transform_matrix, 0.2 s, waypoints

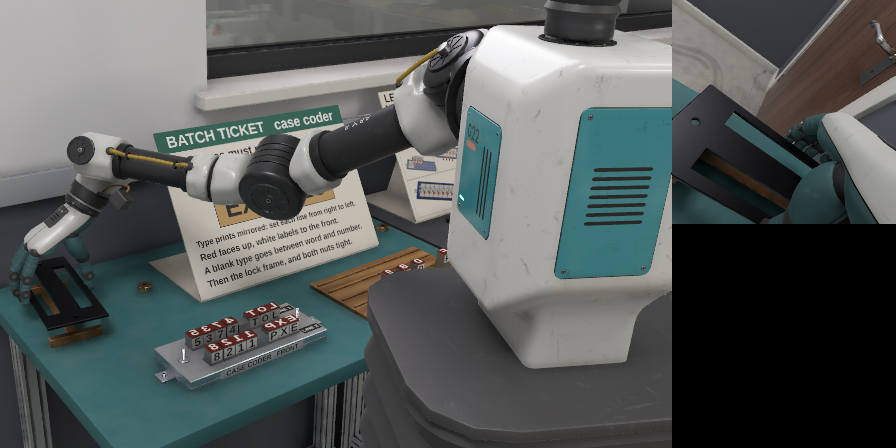R 557 -512 48, 0 0 -100, 91 41 0, 86, tips 16 -3 125, 21 97 125, 4 98 125, -13 98 122, -28 93 108. Base. Camera 343 640 637, -19 -90 -38, -98 18 5
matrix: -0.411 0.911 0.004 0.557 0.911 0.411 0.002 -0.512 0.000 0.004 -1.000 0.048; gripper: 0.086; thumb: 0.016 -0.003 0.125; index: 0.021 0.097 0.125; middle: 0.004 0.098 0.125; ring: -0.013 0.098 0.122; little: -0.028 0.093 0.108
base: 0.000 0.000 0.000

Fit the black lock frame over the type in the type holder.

matrix: -0.556 0.831 -0.005 0.528 0.831 0.556 0.000 -0.500 0.003 -0.004 -1.000 0.096; gripper: 0.071; thumb: 0.015 0.033 0.124; index: 0.021 0.077 0.126; middle: 0.004 0.088 0.125; ring: -0.012 0.093 0.122
base: 0.001 0.000 0.001
